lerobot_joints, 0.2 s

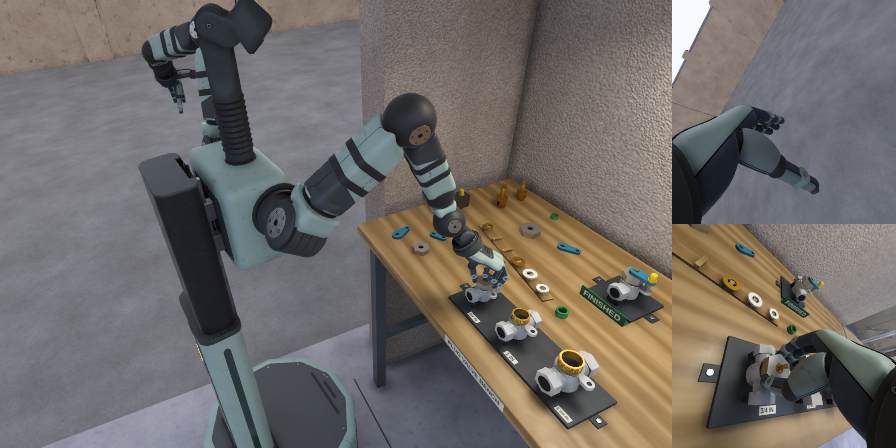R joints 143 20 -2 122 30 17 23, 467 -368 75, 0 0 -100, 74 -67 0, 29, tips 17 19 104, 20 60 105, 4 59 105, -8 36 47. L joints 167 10 -115 111 -43 -23 -7, 77 630 319, 0 3 -100, -31 -95 -2, 81, tips 13 10 103, 18 -89 104, 3 -89 105, -11 -90 102. Torso joints 718. Base. Camera -192 -861 810, 39 71 -58, 85 -52 -7
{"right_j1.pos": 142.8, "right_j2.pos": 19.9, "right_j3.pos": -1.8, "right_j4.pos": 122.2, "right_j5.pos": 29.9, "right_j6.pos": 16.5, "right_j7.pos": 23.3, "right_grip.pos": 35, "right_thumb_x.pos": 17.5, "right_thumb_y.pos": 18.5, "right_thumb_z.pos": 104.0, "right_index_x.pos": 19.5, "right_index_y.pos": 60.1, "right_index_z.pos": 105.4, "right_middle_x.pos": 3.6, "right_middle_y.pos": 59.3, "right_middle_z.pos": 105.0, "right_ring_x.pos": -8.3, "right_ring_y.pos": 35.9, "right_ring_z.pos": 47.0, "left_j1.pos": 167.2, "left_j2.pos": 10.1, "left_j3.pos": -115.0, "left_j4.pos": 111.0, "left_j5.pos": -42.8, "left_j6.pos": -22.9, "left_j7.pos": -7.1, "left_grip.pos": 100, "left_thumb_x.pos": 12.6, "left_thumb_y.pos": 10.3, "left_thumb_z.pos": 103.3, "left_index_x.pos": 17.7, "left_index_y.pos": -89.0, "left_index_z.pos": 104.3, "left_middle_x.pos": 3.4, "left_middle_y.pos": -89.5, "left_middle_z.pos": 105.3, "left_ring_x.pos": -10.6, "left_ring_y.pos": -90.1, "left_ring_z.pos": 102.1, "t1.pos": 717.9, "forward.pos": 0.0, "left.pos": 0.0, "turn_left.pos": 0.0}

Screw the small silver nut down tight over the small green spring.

{"right_j1.pos": 137.4, "right_j2.pos": 12.1, "right_j3.pos": 4.2, "right_j4.pos": 116.1, "right_j5.pos": 44.1, "right_j6.pos": 0.9, "right_j7.pos": 52.6, "right_grip.pos": 17, "right_thumb_x.pos": 18.3, "right_thumb_y.pos": 57.7, "right_thumb_z.pos": 85.1, "right_index_x.pos": 16.9, "right_index_y.pos": 35.4, "right_index_z.pos": 96.3, "right_middle_x.pos": 4.7, "right_middle_y.pos": 37.5, "right_middle_z.pos": 95.0, "right_ring_x.pos": -8.3, "right_ring_y.pos": 35.9, "right_ring_z.pos": 46.9, "left_j1.pos": 167.4, "left_j2.pos": 10.1, "left_j3.pos": -115.3, "left_j4.pos": 110.9, "left_j5.pos": -42.9, "left_j6.pos": -23.1, "left_j7.pos": -7.2, "left_grip.pos": 100, "left_thumb_x.pos": 12.6, "left_thumb_y.pos": 10.3, "left_thumb_z.pos": 103.3, "left_index_x.pos": 17.8, "left_index_y.pos": -89.0, "left_index_z.pos": 104.3, "left_middle_x.pos": 3.4, "left_middle_y.pos": -89.5, "left_middle_z.pos": 105.3, "left_ring_x.pos": -10.6, "left_ring_y.pos": -90.1, "left_ring_z.pos": 102.1, "t1.pos": 717.6, "forward.pos": -0.1, "left.pos": 0.1, "turn_left.pos": 0.0}
